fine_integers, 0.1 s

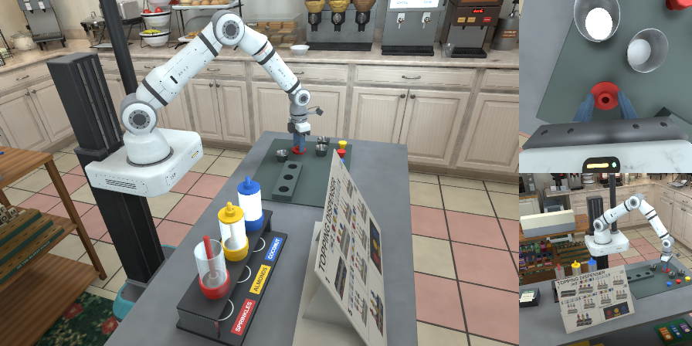R 517 370 32, 0 0 -100, 63 -78 0, 42. Base. Camera 799 -819 690, -31 78 -54, 94 33 -6
51731,36976,3226,-29575,-10486,-2,4228,0,0,0

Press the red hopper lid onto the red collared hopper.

51733,36976,3265,-29575,-10485,-1,1128,11,0,0
